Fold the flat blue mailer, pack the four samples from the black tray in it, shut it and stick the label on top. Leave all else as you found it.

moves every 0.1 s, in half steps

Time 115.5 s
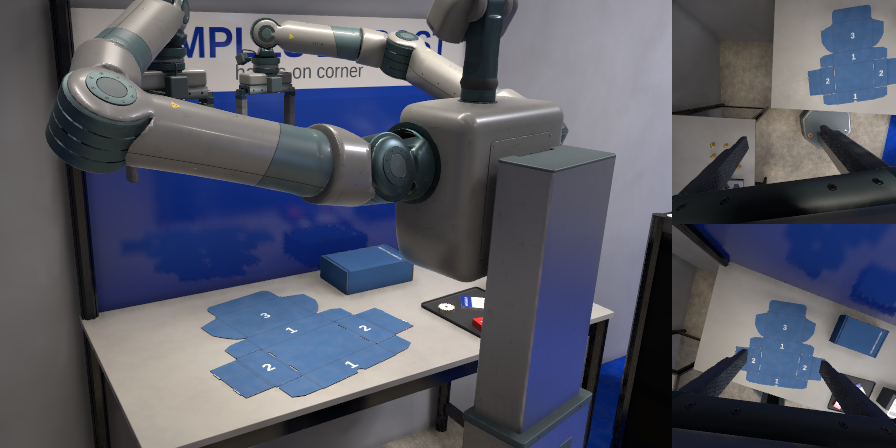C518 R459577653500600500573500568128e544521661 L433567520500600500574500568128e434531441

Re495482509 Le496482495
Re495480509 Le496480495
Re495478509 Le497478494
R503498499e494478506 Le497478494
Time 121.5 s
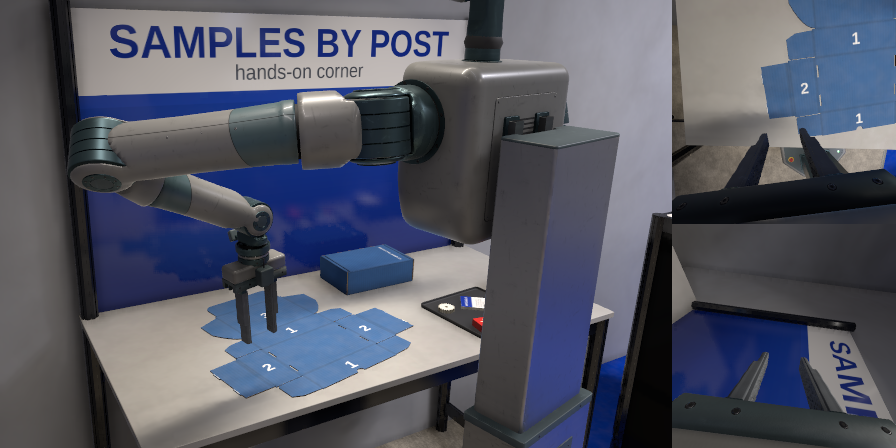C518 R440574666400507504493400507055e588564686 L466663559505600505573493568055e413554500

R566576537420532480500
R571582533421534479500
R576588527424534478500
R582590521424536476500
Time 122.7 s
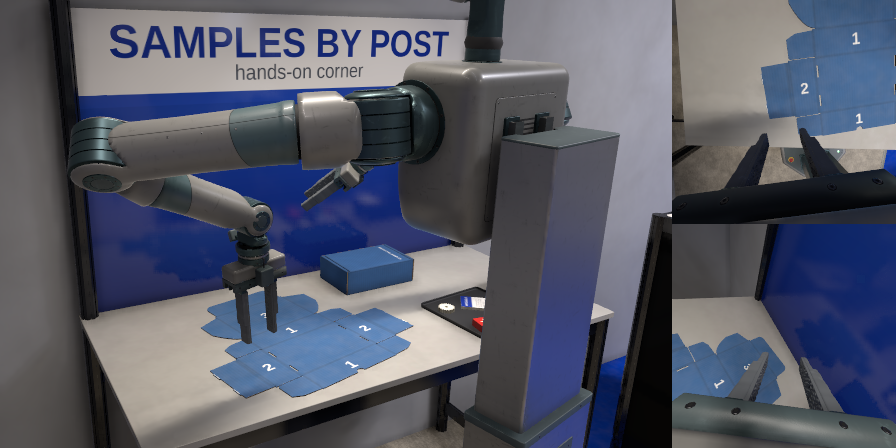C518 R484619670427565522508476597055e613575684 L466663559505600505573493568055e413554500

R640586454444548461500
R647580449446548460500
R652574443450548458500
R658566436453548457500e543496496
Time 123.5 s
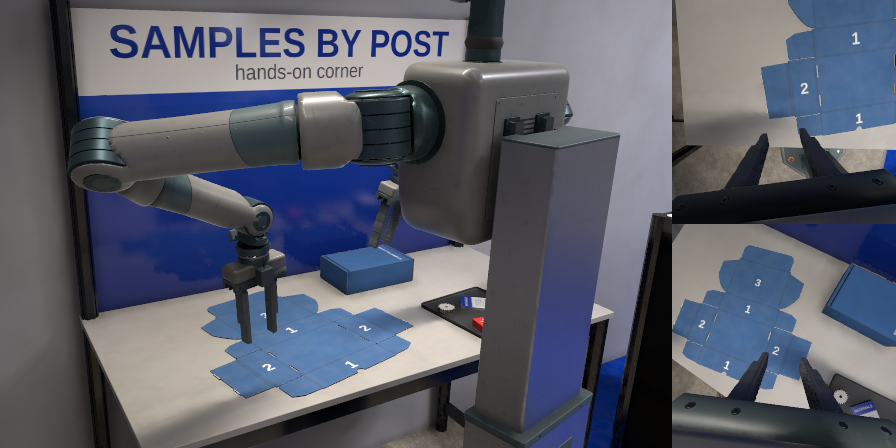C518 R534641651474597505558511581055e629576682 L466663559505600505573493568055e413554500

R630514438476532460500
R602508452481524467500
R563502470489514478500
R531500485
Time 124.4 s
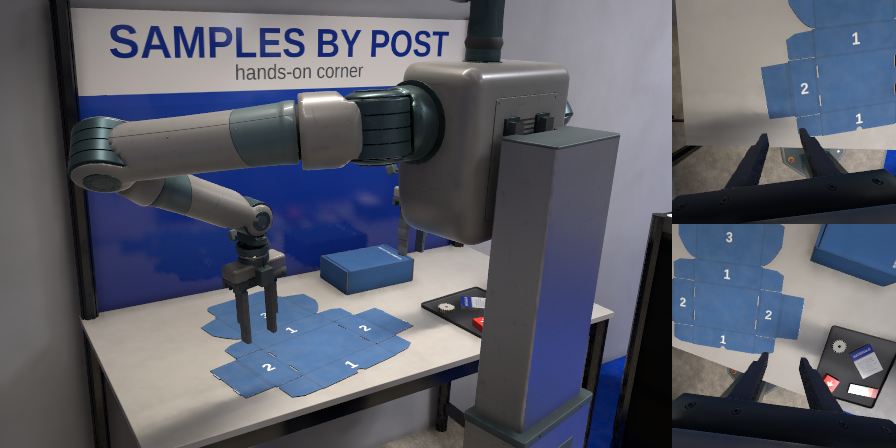C518 R554643642495600495573507568055e634575681 L466663559505600505573493568055e413554500

R500520491 L509512500
R497546485499500502494e492520494 L519530503500500500497
R492572476 L528548508
R490596468499502502497 L537566511503500499500
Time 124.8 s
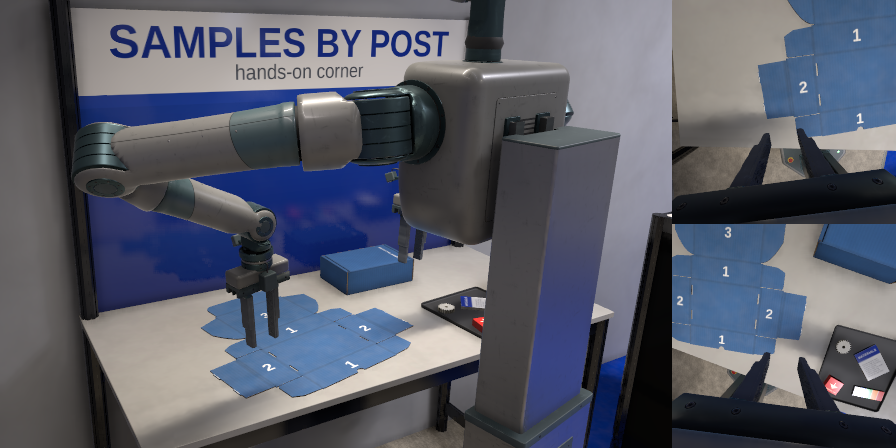C518 R553650640495600495573507568049e633578680 L468667559505600504573493568047e413558503

R489612460 L542576511
R488618458499500502500 L545580513e519572542
R488620458501500503500 L546582511503500499500e522572543
R488620458500500504500 L544580512503500499497e523566542
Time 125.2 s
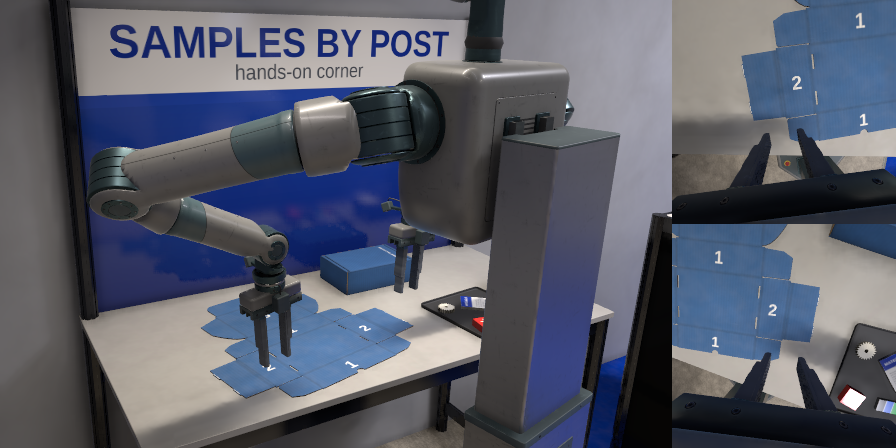C518 R551666635495600494573508568046e629590676 L474678561506600505573492568047e416569510

R488618458 L538574509503500499497
R490610463 L529564509
R492598469 L520554506
R493582478 L513546505
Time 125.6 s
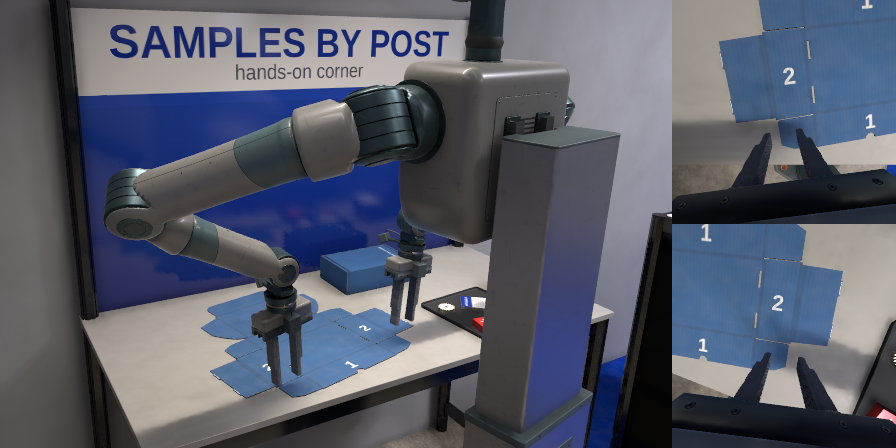C518 R549688628493600494573509568046e626601669 L480691564506600506573491567044e420579514

R494566486 L506540501
R495548493e488520489 L504532500
R498534495 L504524500
R499520497499500502500 L502514501
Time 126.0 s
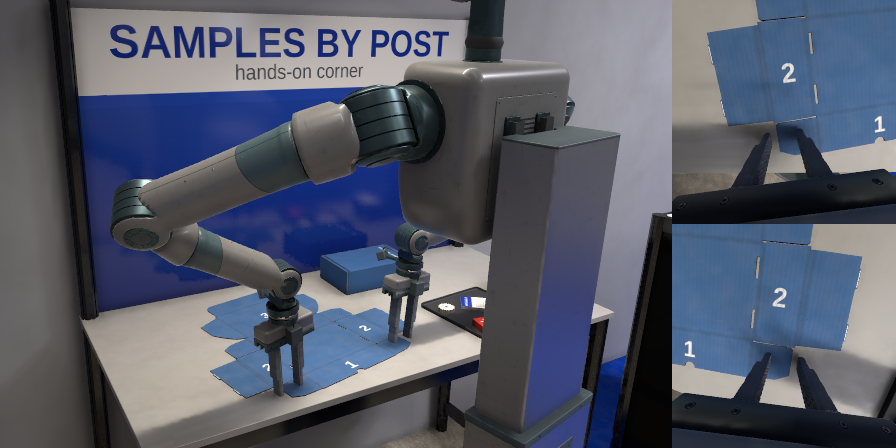C518 R548697626493600494573509567046e625605667 L481698564506600506573491567044e422583515

hold
hold
hold
R495506493 L507502504
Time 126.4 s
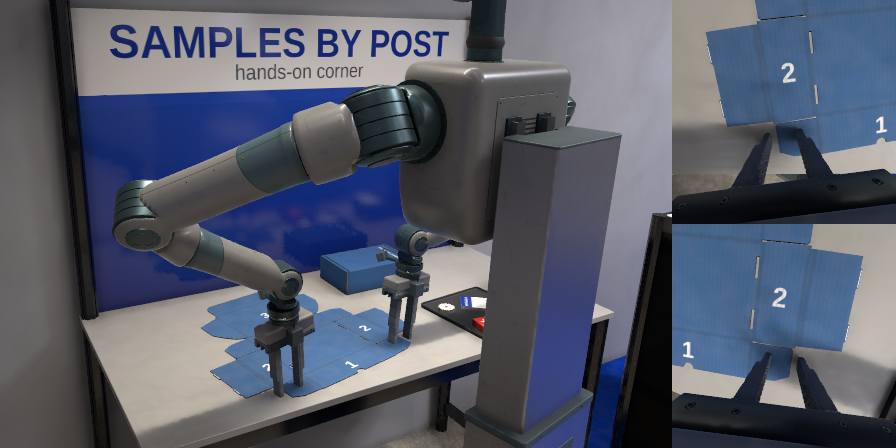C518 R548697626493600494573509567046e624605667 L481698564506600506573492567044e422584516

R490502488 L511500508e501500512
R486502484 L518498514
R483502480498500504497 L521498516
R485500481 L515496510
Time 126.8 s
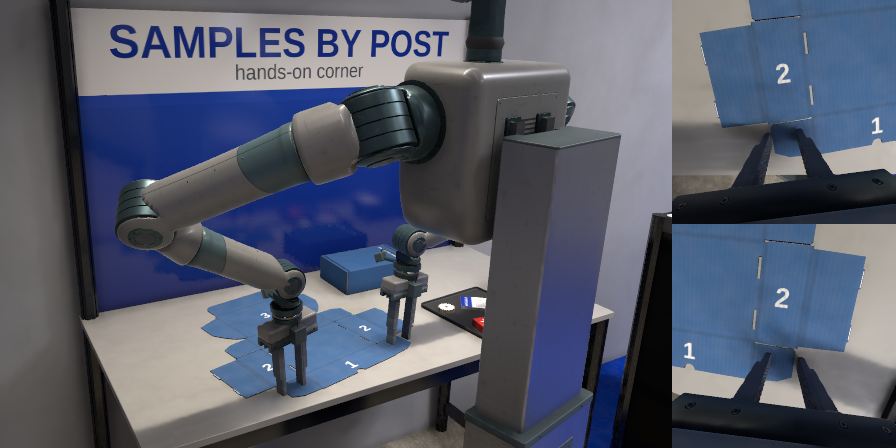C518 R547698625494600495573508567045e623606666 L483698566506600506573492567044e423584518

R491496486 L509494505
R491488486 L506486501
R491478486 L507476504502500496500
R490466488495500504500 L511466506
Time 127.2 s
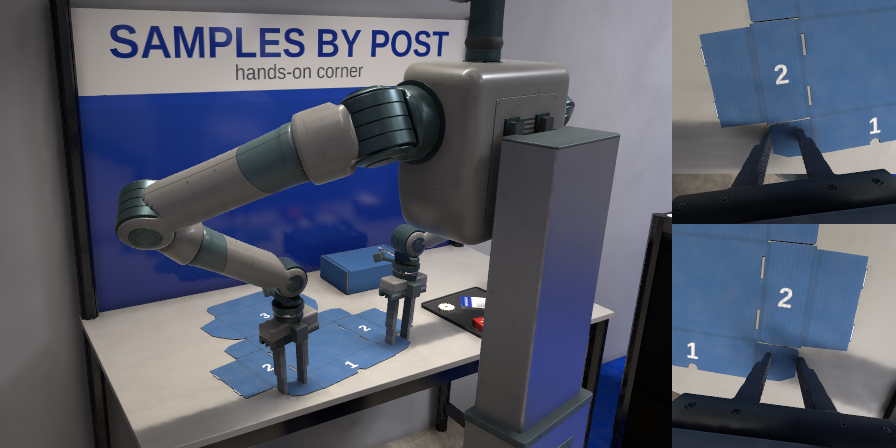C518 R546697624494600495573508568045e622607666 L483697566505600506573492568045e422584518

R489460487 L513460509505500496500
R484454483494500506500 L518454514505500496500
R480452478494500508500 L522452518506500492500e490476502
R474450473488500514500 L526452523512500486500e489476490
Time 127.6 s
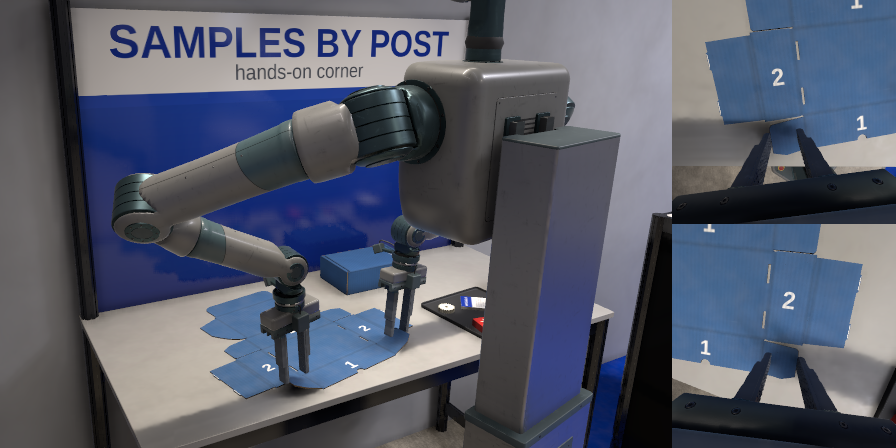C518 R545690623493600494573509567046e622605667 L484690567506600506573491568045e421581518

R470452471483500520500 L531454528517500480500e485476472
R466456466474500527500 L536456530526500473500e486482450
R463460463469500533500 L539460534530500468500
R458466460467500537500 L542466536535500464500
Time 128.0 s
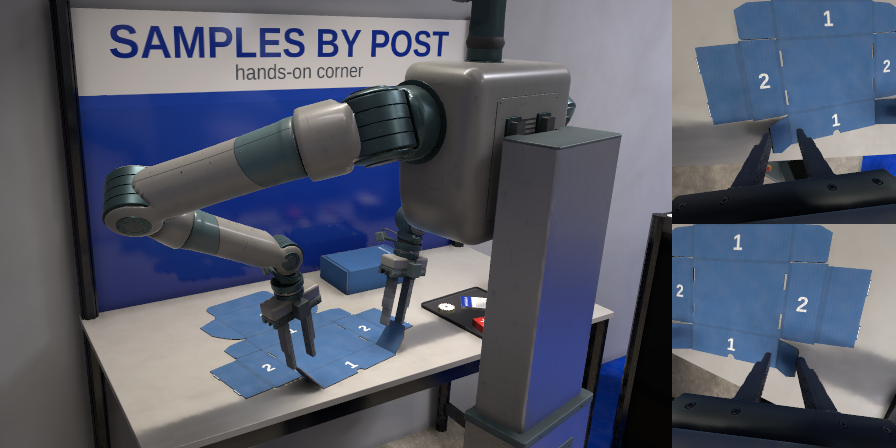C518 R541682619482597484571524566045e626601669 L488682571517597516571476566045e419576512

R456474459466500539500 L543474539536500462500
R454484458466500539500e544492494 L543484539533500463500
R456494459470500536500 L544494537531500467500
R458508460482500529500 L544508537528500481500
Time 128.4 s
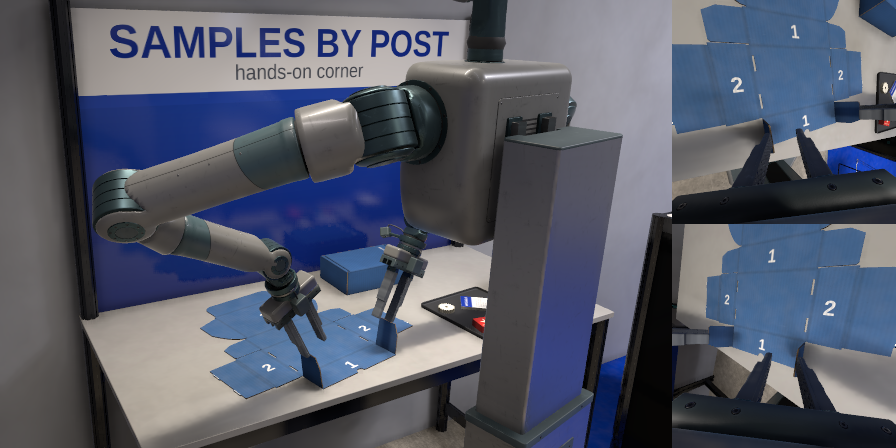C518 R535677614466589469565546560043e634599669 L494677576534589531565454560043e418577503

R460524461499500524503 L545522535524500497503
R463540463513500518503 L541538533519500512503
R462540460521500516500 L541540533517500520500
R471542464526502511500 L535542528512498524500
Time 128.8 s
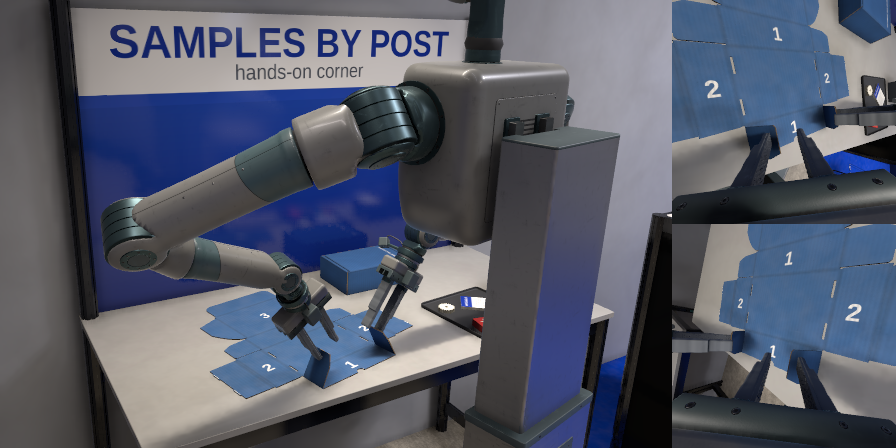C518 R528681608455583467559555560046e633607663 L501681582536584542565446554046e423589501

R477548470527502510500 L530550520511498526500e547580514
R483550477528504508500 L523550517511496526500e548574512
R486548484526504507500 L517548511512496524500
R492536489523504508500 L512534507511496522500
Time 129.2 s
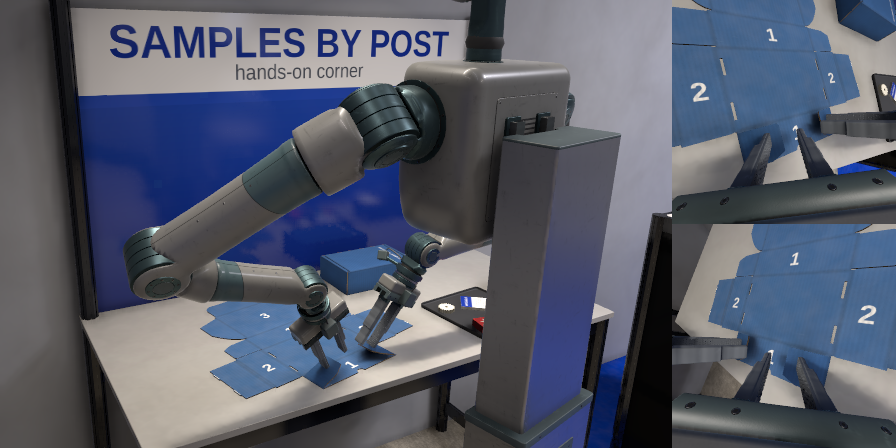C518 R524690603450585482556547568046e631617654 L506690586521585548572453551046e431602503

R497520494521504507496 L506520501509498521496
R509494500526506502500 L497494492505496525500
R517478507531508496496 L491476484499492531496
R531468519538512493500e496524473 L478466473496486538496e521526516
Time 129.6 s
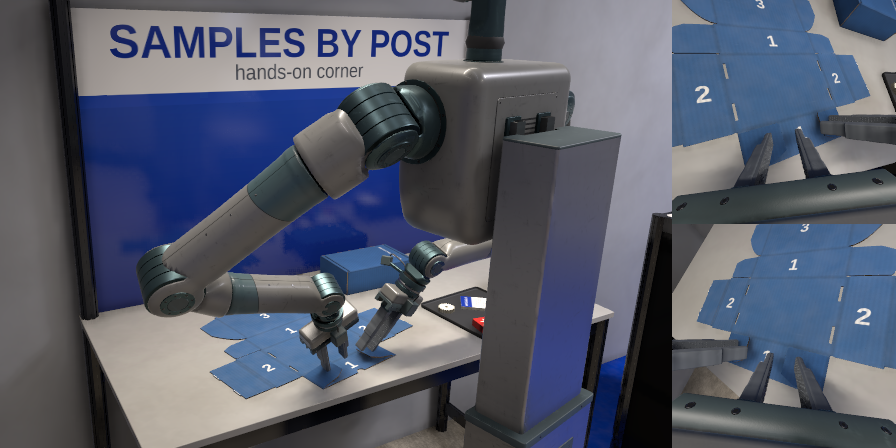C518 R524691603448586496558538572038e632623647 L506691586508585551577462551040e436608502

R544466528541516490496 L470466459494484542496e526530516
R551480532544518489500 L464480452493482544496e533536515
R553494532544520489496 L464496449492480545496e544546512
R555510533546522490500 L460510447494478546496e550552508
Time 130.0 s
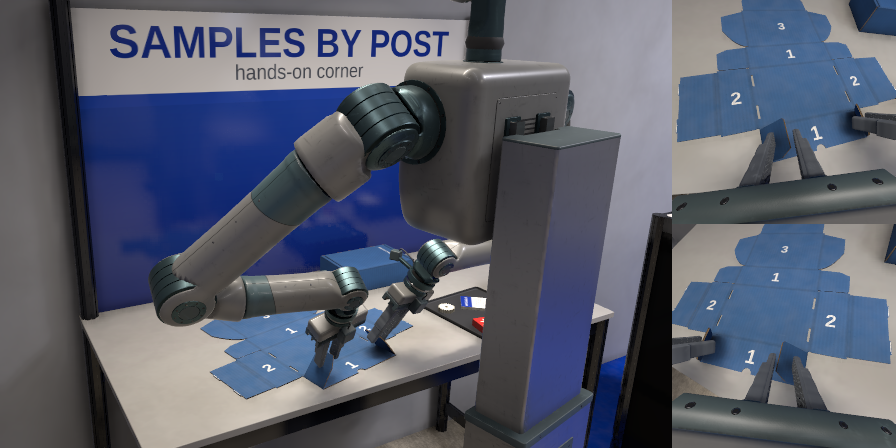C518 R532687608454586522566517573030e632627642 L501687579482586548578483560032e441614504

R554516535543522491496 L460516447495478543496e552550505
R542514527531516494500 L470514459497484532496
R524508515517508498496 L485506476498490517496
R509502505 L495502493499496506496
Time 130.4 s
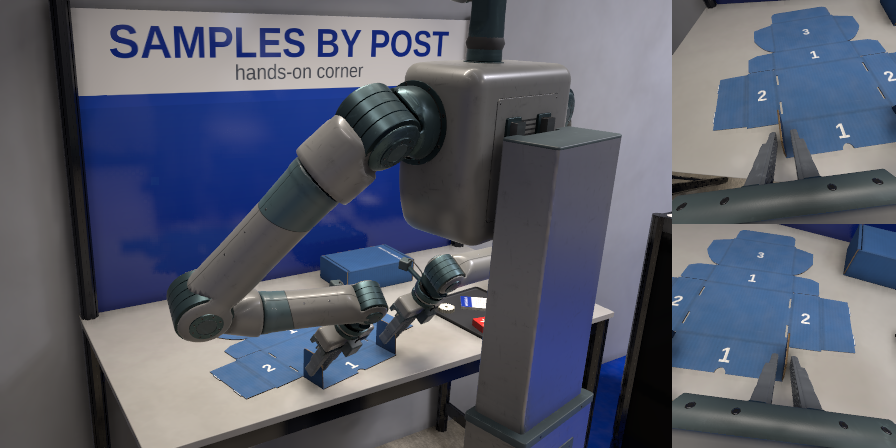C518 R539689612460582542573501568022e633631635 L495689572461582543574499567024e447620504

hold
hold
L501498498
L501498498
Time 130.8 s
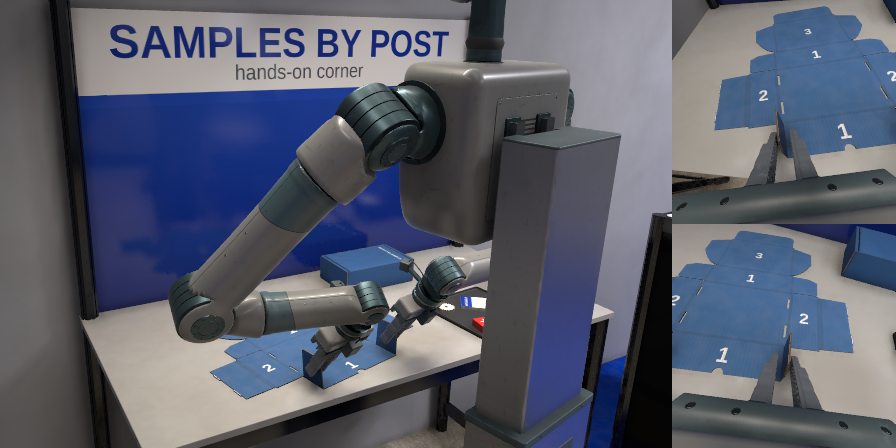C518 R539689613460581543573500568022e633631635 L495689572461582542573500568022e448621504

hold
L498500499
R501500498
hold
hold
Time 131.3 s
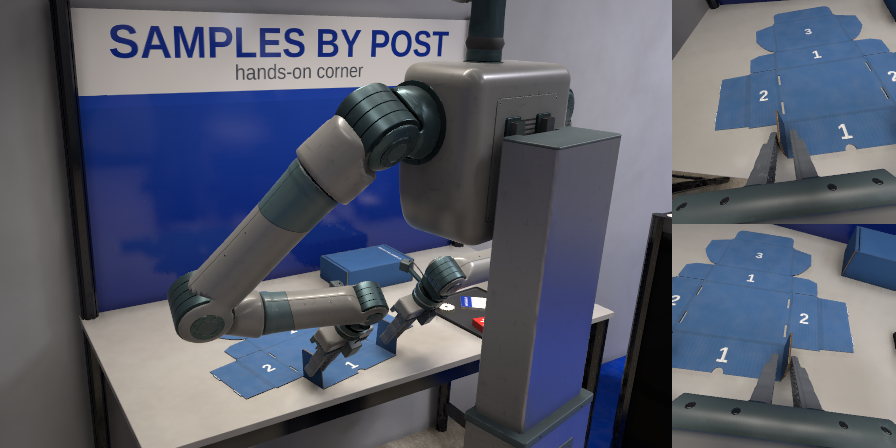C518 R539689613460581543573500568022e633631635 L495689572461582542573500568022e447620504

hold
R501498498500502500496 L501500498502500501496
hold
R501498498500500500496 L501500498500500500496
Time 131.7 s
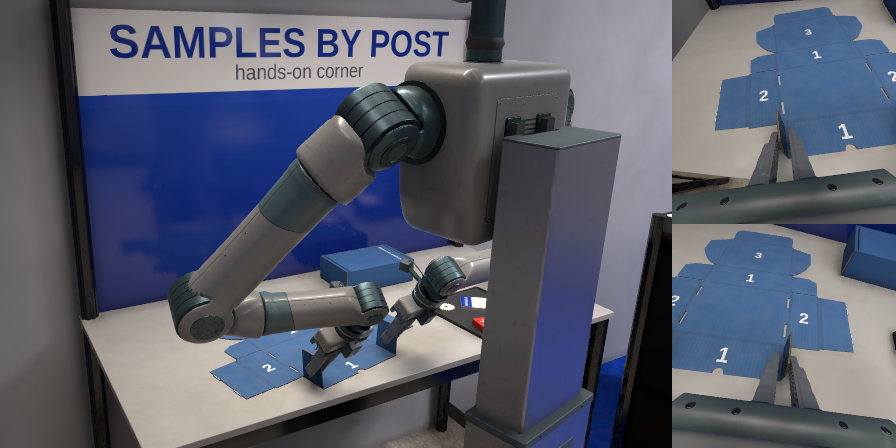C518 R539689613461581543574500567014e633631634 L495690572460581543573500568014e448621504

L501498498
R501498498500500500496 L501498498500500500496
hold
R503498499500500500497 L503498499500500500497
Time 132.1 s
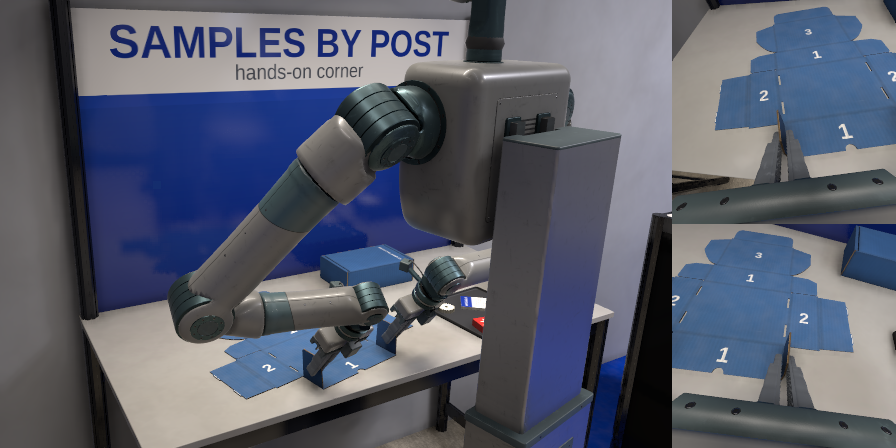C518 R539689612461581543574500567003e633631634 L495690572461581543573500568003e447620504

hold
R503500499500500500497 L503498499500500500497
hold
R501498503497500496500 L500498500496500498500
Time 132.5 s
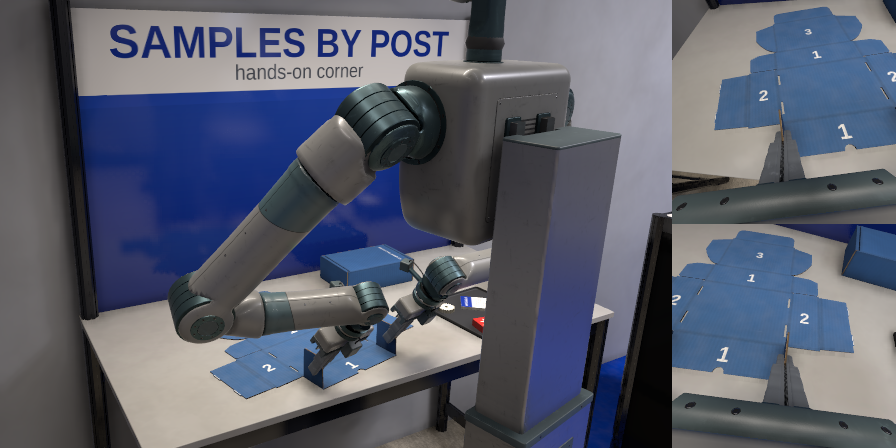C518 R539689612460581542573501568002e633631634 L495690572461581543573500568002e448621504

R502494505489500490500 L502494501489498492505
R499490511481500481500 L500490504480498483500
R495488513471500473505 L495486509473498474500e464462529
R491486513468502467500 L490484511467498469500
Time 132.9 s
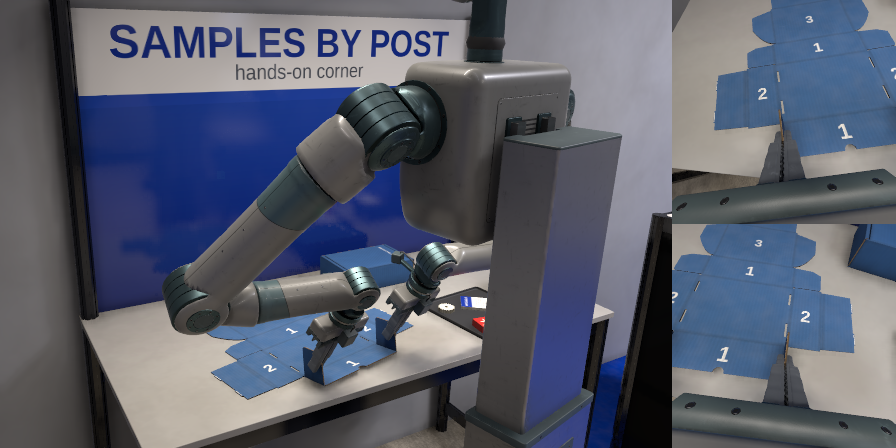C518 R538688614468589532573501569002e631629638 L495688573469589533573500568002e445618506

R488484514464502465500 L487484511463500467500
R488486514463502463500 L487484511461500466500
R488486514461502463500e431480545 L487486511462500464500
R488488514461502462500e430478542 L486486513462498464500
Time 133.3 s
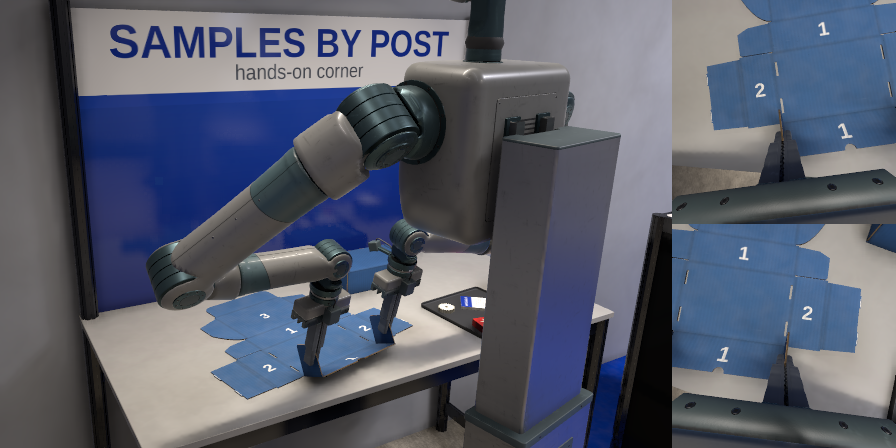C518 R536686616487598513573501569002e621627645 L492686575488598513573500568002e437609512

R487490516461502462500 L486488513462498464500
R487492516461502462500 L485490515461500466500
R487494516461502462500 L485492515461500466500
R487496516463500463500 L484494517461500466500
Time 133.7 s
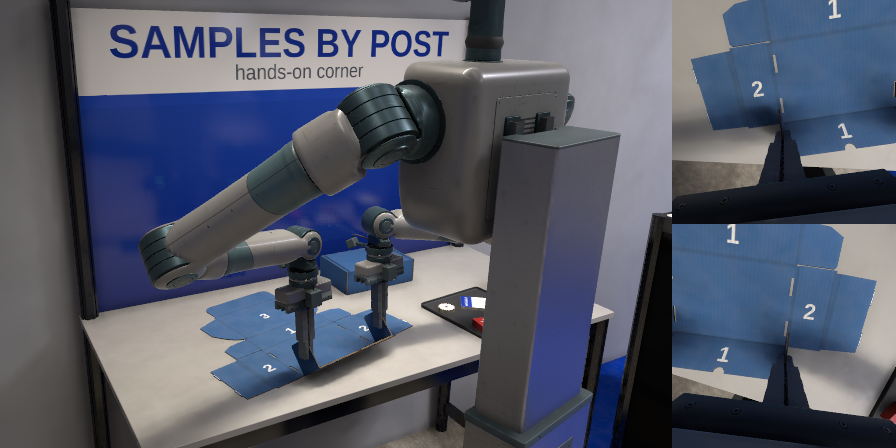C518 R534684619507599491573501568002e611623651 L490685578508599491573500568002e433602518

R485496515462500464500e422474529 L484494517463498467500
R485498515462500464500e415460541 L484496517463498467500
R484500517462500464500e411452544 L484498517463500467500
R484502517462500464500e407454535 L485500515463500467500
